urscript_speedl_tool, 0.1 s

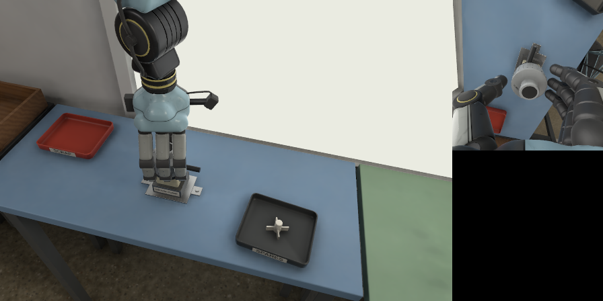R -100 500 470, 0 100 0, 5 0 -100, 82, tips 0 -54 175, 30 51 178, 0 52 178, -30 51 178. Camera 605, 3 72 70, 100 -5 0

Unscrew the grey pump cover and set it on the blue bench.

speedl(in_tool([-0.004, 0.000, 0.007, 0.00, 0.01, 2.05]), a=5)
rq_move(117)
set_thumb([0.000, 0.000, 0.000])
set_index([0.000, 0.000, 0.000])
set_middle([0.000, 0.000, 0.000])
set_ring([0.000, 0.000, 0.000])
